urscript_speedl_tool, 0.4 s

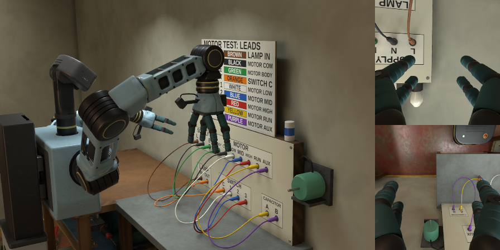R 46 308 1248, 0 100 0, -47 0 88, 112, tips 19 -66 131, 19 66 131, -19 66 131, -19 -66 131. L -100 407 1948, 74 42 52, -57 1 82, 66, tips 19 42 131, 19 -41 131, -19 -40 131, -19 40 131. Base. Camera 691, -1 20 98, 100 3 0

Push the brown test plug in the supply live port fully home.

speedl(in_tool([0.000, 0.000, 0.000, 0.00, 0.00, 0.00]), a=5) # right
rq_move(0) # right
set_thumb([0.000, 0.000, 0.000]) # right
set_index([0.000, 0.000, 0.000]) # right
set_middle([0.000, 0.000, 0.000]) # right
set_ring([0.000, 0.000, 0.000]) # right
speedl(in_tool([0.018, 0.226, -0.023, -0.45, 0.21, -0.27]), a=5) # left
rq_move(96) # left
set_thumb([0.000, 0.000, 0.000]) # left
set_index([0.000, 0.000, 0.000]) # left
set_middle([0.000, 0.000, 0.000]) # left
set_ring([0.000, 0.000, 0.000]) # left
set_base([0.000, 0.000, 0.000])
